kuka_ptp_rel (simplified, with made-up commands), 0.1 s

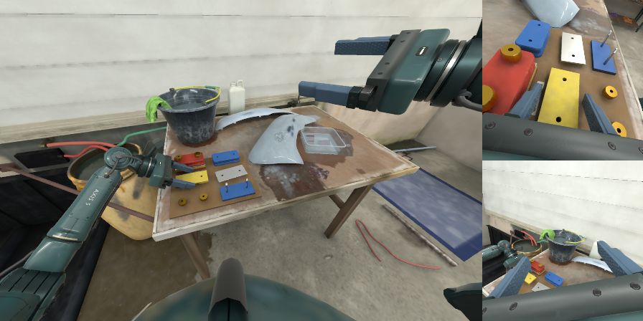R joints 50 63 -8 139 -105 53 6, 409 -161 384, 74 66 -7, 63 -67 39, 110. L joints 31 32 -18 92 -95 80 -55, 517 152 30, 19 -80 -57, -97 -23 0, 68. Torso joints 247. Base. Camera 114 -5 435, 77 -4 -64, -5 -100 0

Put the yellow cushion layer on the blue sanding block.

L: GRIP(61.9)
